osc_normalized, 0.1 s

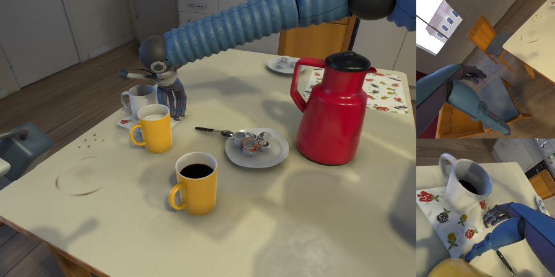R 967 -372 24, -4 16 -99, 26 -95 -17, 89, tips 15 -10 144, 23 94 142, 6 95 142, -10 97 138. L 761 247 235, 0 0 -100, -100 0 0, 116, tips 15 27 139, 23 -111 142, 6 -111 142, -10 -112 137. Camera 526 226 480, 37 -72 -59, -90 -44 -2

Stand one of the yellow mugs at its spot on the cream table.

[0.001, 0.011, -0.005, 0.000, 0.000, 0.000, -1.00, 0.000, -0.079, -0.033, -0.001, 0.041, -0.006, 0.000, 0.035, -0.001, 0.000, 0.023, 0.000, -0.001, 0.004, 0.000, 0.000, 0.000, 0.000, -1.00, 0.000, 0.000, 0.000, 0.000, 0.000, 0.000, 0.000, 0.000, 0.000, 0.000, 0.000, 0.000]
